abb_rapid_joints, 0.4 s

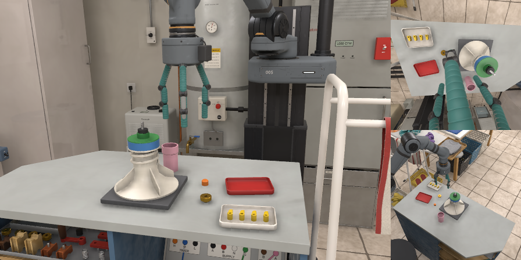R joints 11 17 37 95 -15 56 -87, 568 -218 225, 1 0 -100, 69 -72 1, 102. Torso joints 881. Camera 1385 13 436, -93 -23 -28, -24 97 -2
MoveAbsJ [11.4,16.5,36.6,94.8,-14.7,56.0,-86.8], vmax, fine, tool0;
g_MoveTo 101.6;
Set_torso [881.1];

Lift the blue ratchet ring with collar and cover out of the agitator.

MoveAbsJ [17.4,16.6,38.8,84.0,-18.5,66.9,-86.2], vmax, fine, tool0;
